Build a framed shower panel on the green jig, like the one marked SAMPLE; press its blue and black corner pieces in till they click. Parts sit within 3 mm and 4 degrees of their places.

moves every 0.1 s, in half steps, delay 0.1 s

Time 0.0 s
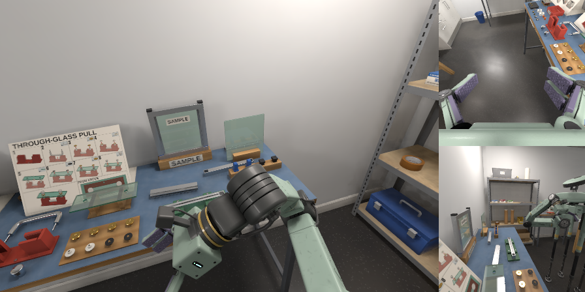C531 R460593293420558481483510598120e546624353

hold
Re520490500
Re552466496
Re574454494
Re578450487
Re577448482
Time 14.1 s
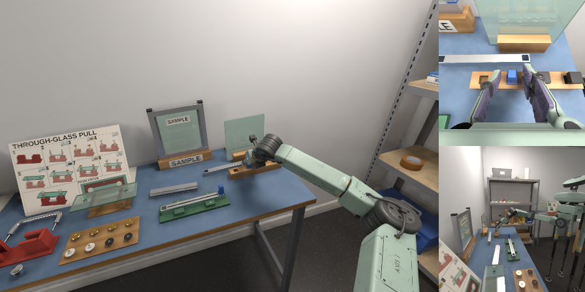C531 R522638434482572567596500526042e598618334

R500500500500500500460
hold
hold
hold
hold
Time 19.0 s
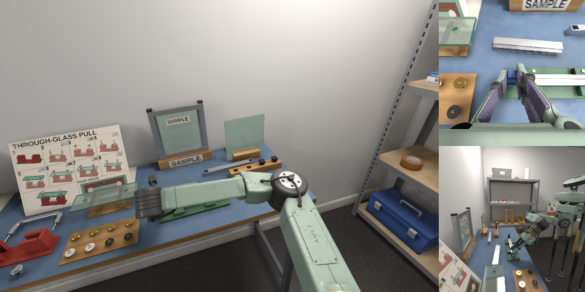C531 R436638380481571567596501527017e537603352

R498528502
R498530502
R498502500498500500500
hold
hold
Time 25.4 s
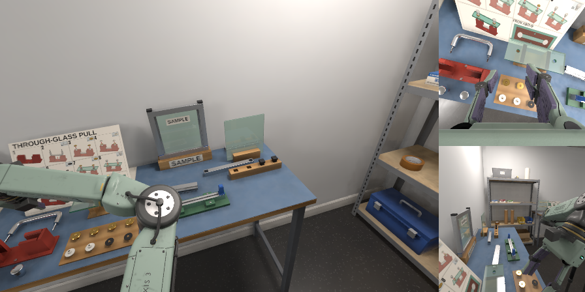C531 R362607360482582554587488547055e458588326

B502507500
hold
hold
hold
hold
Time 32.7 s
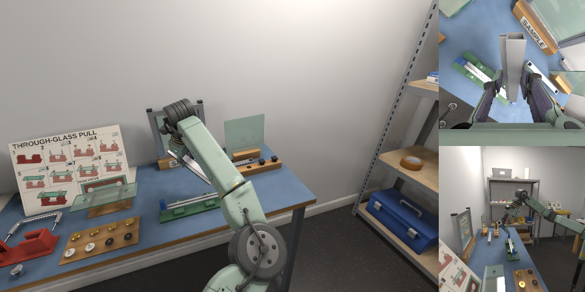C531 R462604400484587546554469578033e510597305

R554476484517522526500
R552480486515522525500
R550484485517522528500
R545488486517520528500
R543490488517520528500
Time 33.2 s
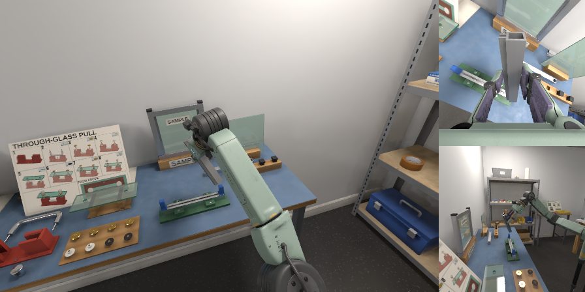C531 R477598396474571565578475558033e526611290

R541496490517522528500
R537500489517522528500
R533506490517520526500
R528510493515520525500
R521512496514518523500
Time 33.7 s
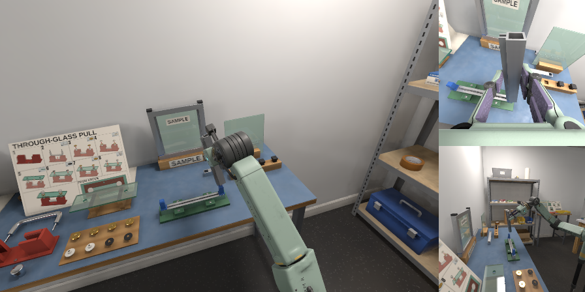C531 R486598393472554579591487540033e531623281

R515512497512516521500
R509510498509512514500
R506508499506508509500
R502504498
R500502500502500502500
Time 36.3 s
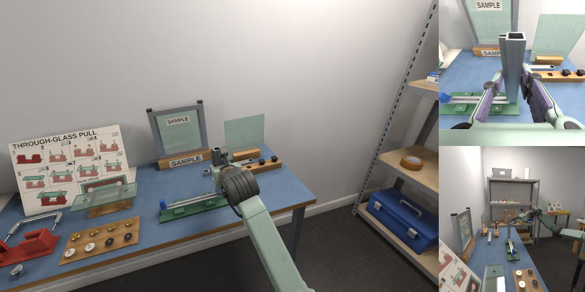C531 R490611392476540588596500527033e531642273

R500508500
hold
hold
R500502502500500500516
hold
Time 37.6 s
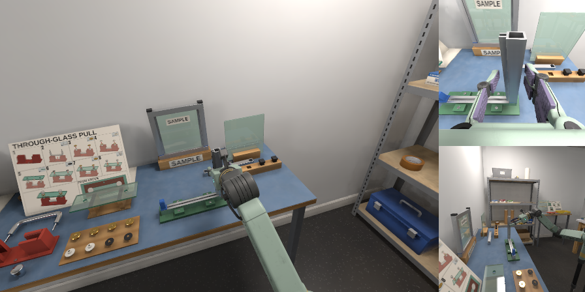C531 R490612392475540588596500527049e531644271

R513432443493504505500
R496428481486508509500
R480420500479510512500
R471412501477514516500
R464410499474516517500
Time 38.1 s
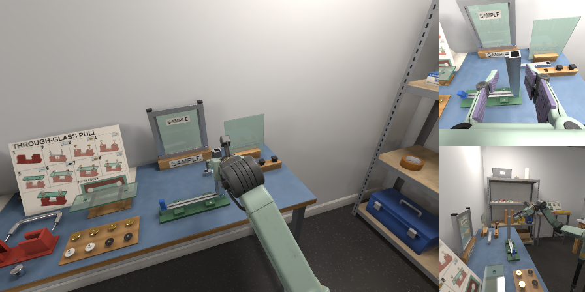C531 R491595383477547585597508522052e534630272

R459420500476514518500
R453430501479512514500
R449440502484510511500
R445458501491506506500
R447476502
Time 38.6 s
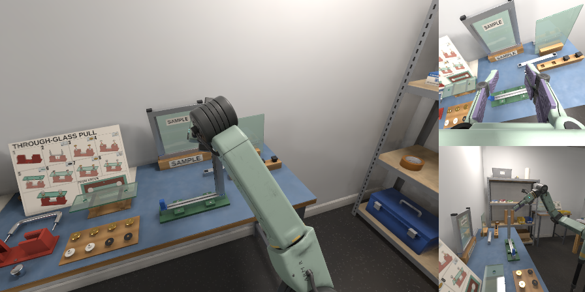C531 R479575383479561577597525507052e528603284

R467492502
hold
hold
R500500500
hold
B500499500
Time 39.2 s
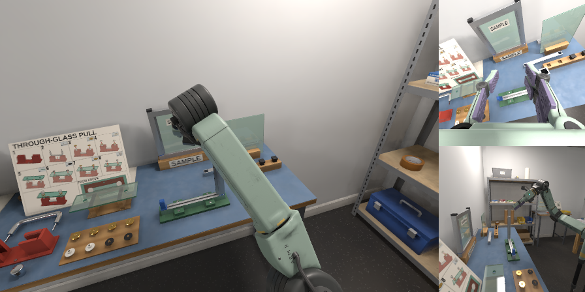C531 R472572383480561576596526505052e525598287

B500496500
B501494500
B501491500
B501489500
B501487500
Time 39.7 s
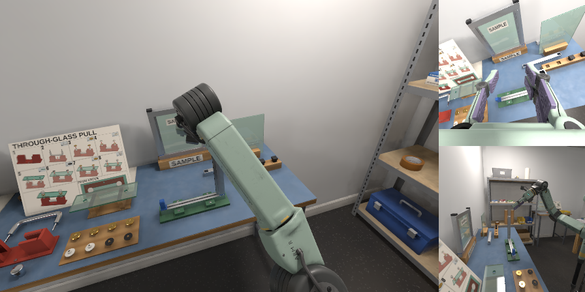C531 R474572385480561576596526505052e527598289

B502485500
B502482500
B502479500
B503477500
B503476500
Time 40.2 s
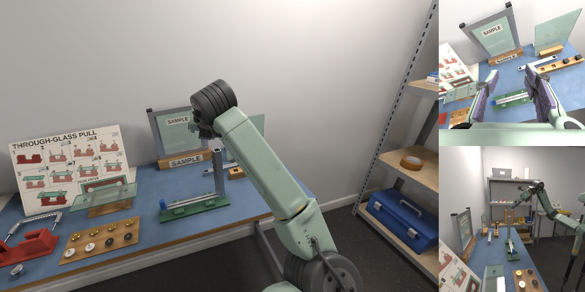C531 R482572390480561576596526505052e535598293

B503473500
B503471500
B503469500
B503468500
B504466500
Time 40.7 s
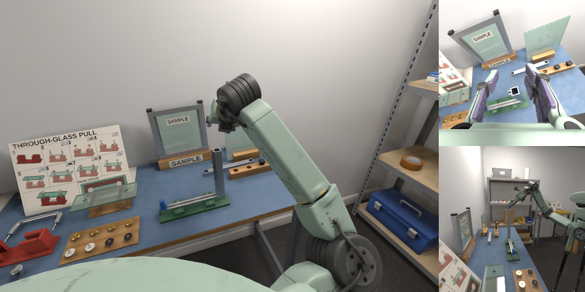C531 R497572399480561576596526505052e550598303

B504464500
B504463500
B504462500
B505460500
B505458500
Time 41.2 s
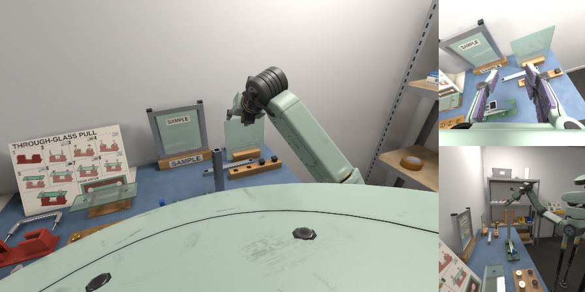C531 R512571409480561576597526505052e563598312

B505457500
B504457500
B505455500
B505455500
B505454500
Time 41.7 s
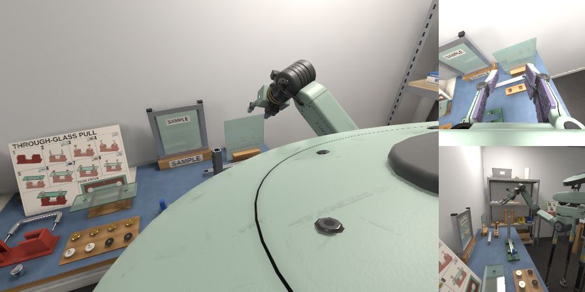C531 R532572422480561576596526505052e583598325

B505455500
B505454500
B505453500
B505453500
B505453500
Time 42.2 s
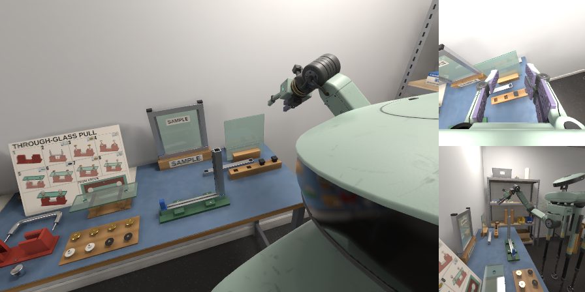C531 R555572437480561576596526505052e608598341

B505454500
B505453500
B505454500
B505454500
B505455500
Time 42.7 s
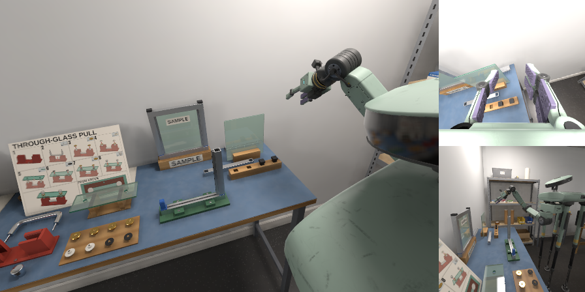C531 R576572451479561576596526505052e629598355

B505457500
B505457500
B504459500
B504459500
B504460500
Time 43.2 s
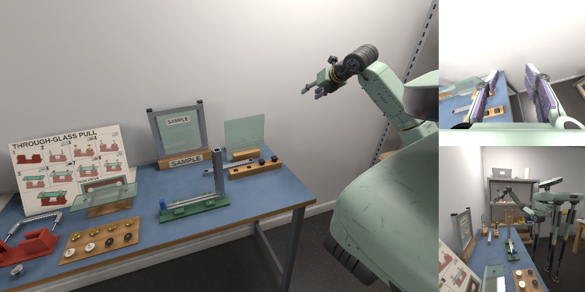C531 R593572462479561576596526505052e644598365

B504462500
B504464500
B504466500
B504467500
B504469500
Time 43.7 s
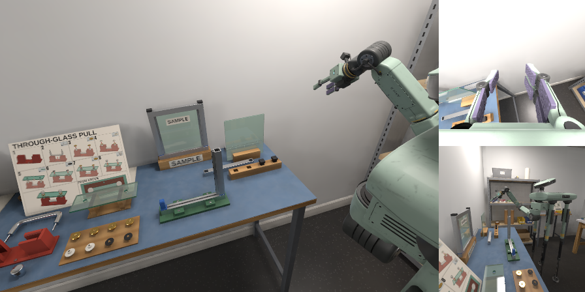C531 R611572474479561576596526505052e664598378

B503470500
B503472500
B503475500
B503477500
B502479500
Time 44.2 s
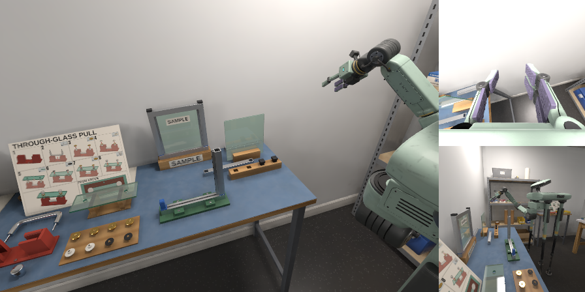C531 R622572481479561576596526505052e674598385

B502482500
B501484500
B501486500
B501489500
B501491500
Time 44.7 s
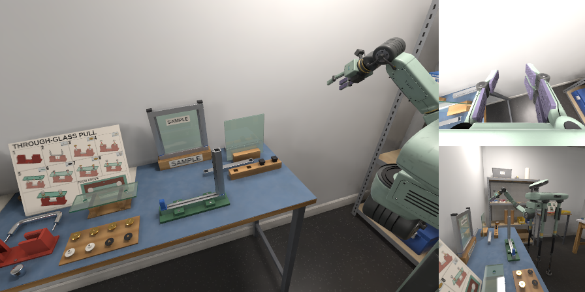C531 R630572486479561576596526505052e682598390

B501494500
B501496500
hold
hold
hold
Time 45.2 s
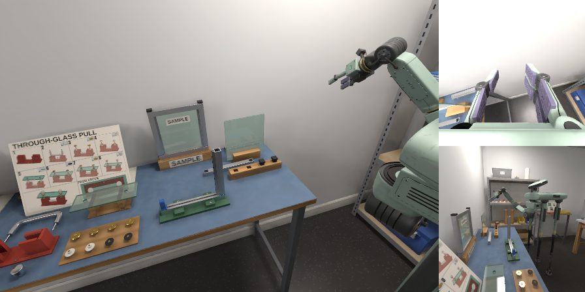C531 R631572487479561576596526505052e685598391

R490490500491506506500
R480482500481510513500
R465478499477514516500
R457480500474516517500
R443482501472518519500
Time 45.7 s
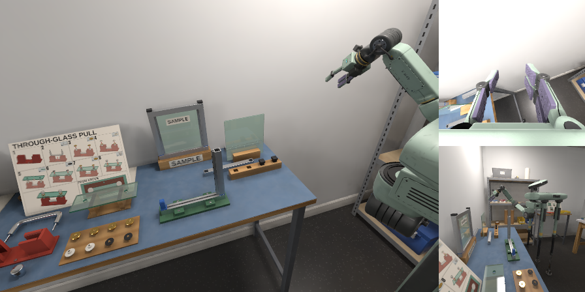C531 R625568487479571567593536491052e678589397

R435486501472518519500
R422492501472518519500
R418496502474516519500
R412502503474516519500
R404506504472516519500
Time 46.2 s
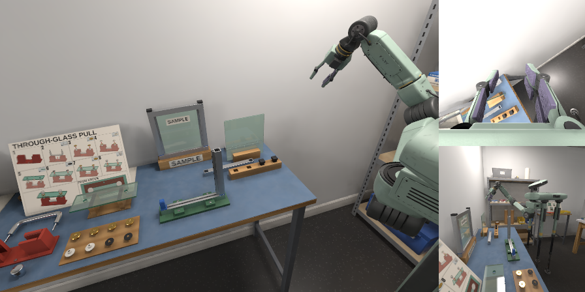C531 R604566488474582551582547466052e662578407

R402514503472516519500
R400518503472516519500
R396524502472518519500
R396530502474518519500e435512538
R396538502474516519500
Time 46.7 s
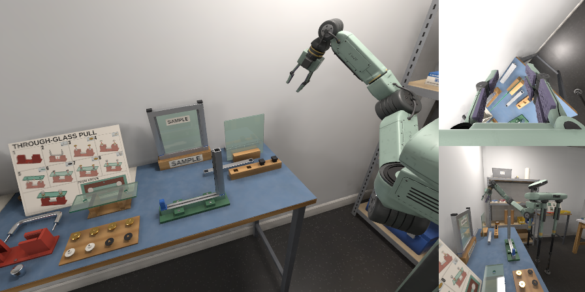C531 R577571489466588533566547441052e643576417

R398544502474516519500
R400550503474516519500
R404554504474516519500
R410562503476516520500
R414568502476516520500
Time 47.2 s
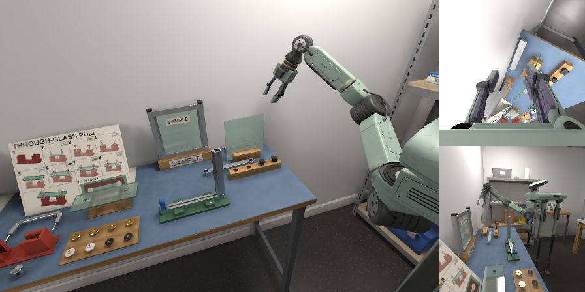C531 R550585489454587517547540422052e629584426

R422574501476514518500
R428578502476514518500
R434586503474514517500
R438594502474516519500
R451594501478514518500
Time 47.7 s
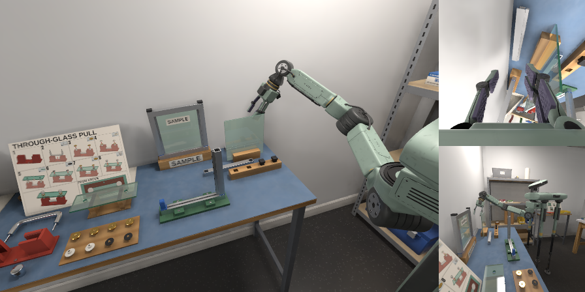C531 R531607490442581504530526408052e624599432

R461594501479514516500e504582511
R473584501481512515500
R480574500484510511500
R490556500488506508500
R494540501493504507500
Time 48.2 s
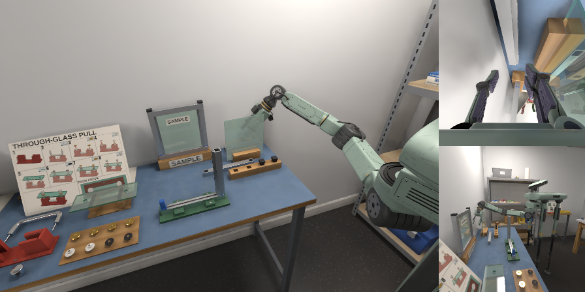C531 R523629490433574497518513402052e625617433

R498518502
R500506500
hold
hold
hold
R485526501500500500496
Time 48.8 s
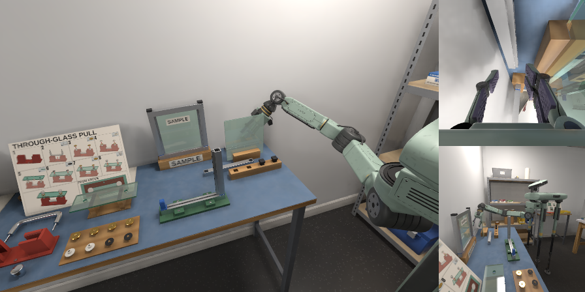C531 R523631490432573497517512402052e626619433

R471552502
R467562504
R473556503
R480542500
R485528501
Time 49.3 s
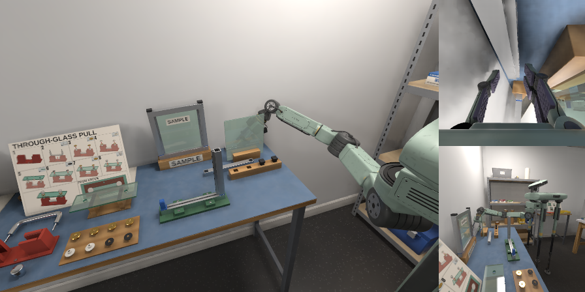C531 R516645491432573497517512402048e622625433

R492516500
hold
R500500500
R500498500500500500460
R500500500500500500460
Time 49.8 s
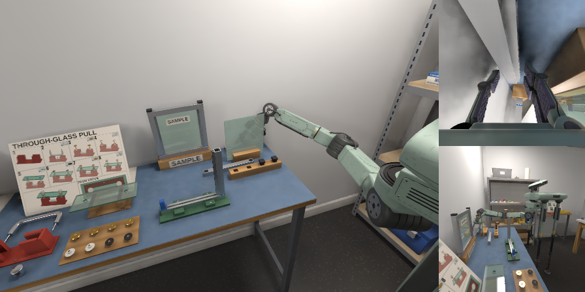C531 R515647491432573497517512402048e621626433

R500500500500500500460
R500500500500500500460
R500500500
hold
hold
